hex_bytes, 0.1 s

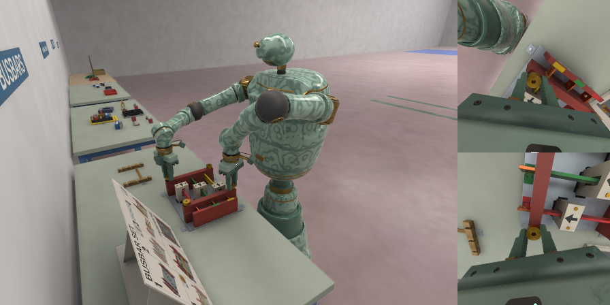R -283 579 973, 0 100 0, 79 0 -62, 26. L 0 578 891, 0 100 0, -59 0 -81, 27. Base. Camera 1532, -1 43 90, 100 2 0

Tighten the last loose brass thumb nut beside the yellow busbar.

80480A8017FF7FF815A678008008008057FF80EA5C800800800
